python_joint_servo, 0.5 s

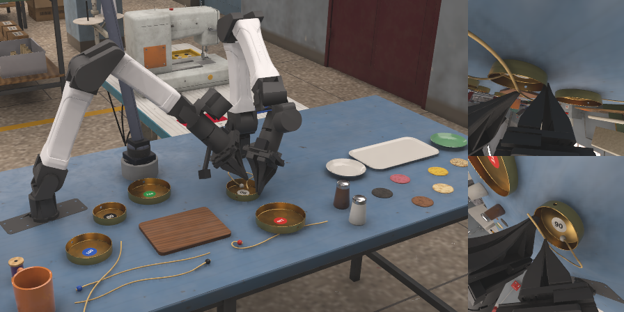R joints 75 25 107 5 101 -61, 254 164 44, 36 60 -71, -60 -43 -67, 0. L joints 15 -12 144 22 59 -44, 301 175 21, 24 -59 -77, 92 40 -2, 2. Camera 1367 -749 782, -71 56 -43, 61 79 1
right.servo_j([1.317, 0.428, 1.867, 0.086, 1.771, -1.066])
right.gripper.move(0.000)
left.servo_j([0.254, -0.215, 2.507, 0.386, 1.034, -0.769])
left.gripper.move(0.002)

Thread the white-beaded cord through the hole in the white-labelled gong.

right.servo_j([1.349, 0.344, 1.841, 0.214, 1.783, -1.031])
left.gripper.move(0.000)
